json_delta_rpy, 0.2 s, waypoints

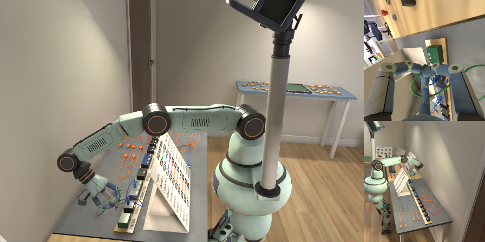R 481 218 103, -67 5 -74, 51 -69 -51, 4, tips 0 -13 133, 3 2 126, -10 8 132. Base. Camera 190 1021 843, 6 -91 -41, -100 -8 4

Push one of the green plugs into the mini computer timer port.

{"arm": {"position": {"x": -14.2, "y": -5.7, "z": -2.7}, "rotation": {"roll": -11.9, "pitch": 1.8, "yaw": -8.7}, "grip": 0.00, "thumb": {"thumb_x": 0.0, "thumb_y": 7.9, "thumb_z": -5.4}, "index": {"index_x": -3.0, "index_y": -1.6, "index_z": -1.0}, "middle": {"middle_x": 9.0, "middle_y": -8.4, "middle_z": -8.2}}, "base": {"forward": 0.0, "left": -0.1, "turn_left": 0.0}}
